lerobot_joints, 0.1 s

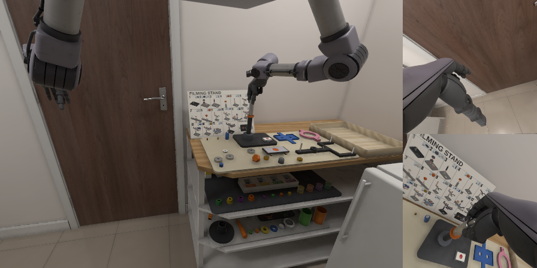R joints -22 35 114 8 -58 43, 379 -443 248, 0 1 -100, 93 -38 0, 17, tips 15 30 124, 22 61 125, 5 62 126, -12 42 56, -28 40 51. L joints 21 21 79 22 -64 -4, 592 425 272, 0 0 -100, -100 0 0, 96, tips 15 12 123, 26 -105 124, 5 -106 125, -16 -106 122, -40 -102 103. Torso joints 788. Base. Camera -395 246 471, 83 -41 -38, -44 -90 1
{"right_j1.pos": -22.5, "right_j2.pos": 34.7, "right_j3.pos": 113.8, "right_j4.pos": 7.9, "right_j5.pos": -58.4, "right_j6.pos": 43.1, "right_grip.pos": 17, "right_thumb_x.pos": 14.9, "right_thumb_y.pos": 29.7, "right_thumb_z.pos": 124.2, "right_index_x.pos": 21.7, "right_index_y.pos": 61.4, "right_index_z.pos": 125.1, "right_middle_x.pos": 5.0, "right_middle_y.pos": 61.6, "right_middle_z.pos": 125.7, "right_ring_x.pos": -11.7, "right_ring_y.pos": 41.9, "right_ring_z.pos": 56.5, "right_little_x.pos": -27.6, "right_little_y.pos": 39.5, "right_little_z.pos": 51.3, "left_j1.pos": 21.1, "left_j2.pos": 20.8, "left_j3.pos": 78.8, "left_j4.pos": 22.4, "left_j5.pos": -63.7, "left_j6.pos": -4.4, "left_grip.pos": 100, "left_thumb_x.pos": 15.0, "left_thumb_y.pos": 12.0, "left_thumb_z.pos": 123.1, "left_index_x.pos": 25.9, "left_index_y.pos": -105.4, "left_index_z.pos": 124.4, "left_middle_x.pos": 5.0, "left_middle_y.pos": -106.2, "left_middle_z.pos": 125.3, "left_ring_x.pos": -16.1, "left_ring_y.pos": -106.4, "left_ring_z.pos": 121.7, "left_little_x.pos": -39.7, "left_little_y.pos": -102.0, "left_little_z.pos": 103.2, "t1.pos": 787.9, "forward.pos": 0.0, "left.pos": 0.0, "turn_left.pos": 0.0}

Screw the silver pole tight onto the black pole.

{"right_j1.pos": -14.2, "right_j2.pos": 21.3, "right_j3.pos": 110.4, "right_j4.pos": -11.5, "right_j5.pos": -76.0, "right_j6.pos": 61.5, "right_grip.pos": 2, "right_thumb_x.pos": 17.0, "right_thumb_y.pos": 47.9, "right_thumb_z.pos": 118.6, "right_index_x.pos": 20.7, "right_index_y.pos": 52.2, "right_index_z.pos": 122.1, "right_middle_x.pos": 5.0, "right_middle_y.pos": 50.9, "right_middle_z.pos": 121.7, "right_ring_x.pos": -11.6, "right_ring_y.pos": 42.4, "right_ring_z.pos": 56.0, "right_little_x.pos": -27.6, "right_little_y.pos": 40.4, "right_little_z.pos": 50.6, "left_j1.pos": 21.2, "left_j2.pos": 20.8, "left_j3.pos": 78.7, "left_j4.pos": 22.4, "left_j5.pos": -63.7, "left_j6.pos": -4.4, "left_grip.pos": 100, "left_thumb_x.pos": 15.0, "left_thumb_y.pos": 12.0, "left_thumb_z.pos": 123.1, "left_index_x.pos": 25.9, "left_index_y.pos": -105.4, "left_index_z.pos": 124.4, "left_middle_x.pos": 5.0, "left_middle_y.pos": -106.2, "left_middle_z.pos": 125.3, "left_ring_x.pos": -16.1, "left_ring_y.pos": -106.4, "left_ring_z.pos": 121.7, "left_little_x.pos": -39.7, "left_little_y.pos": -102.0, "left_little_z.pos": 103.2, "t1.pos": 788.0, "forward.pos": 0.0, "left.pos": -0.1, "turn_left.pos": 0.0}
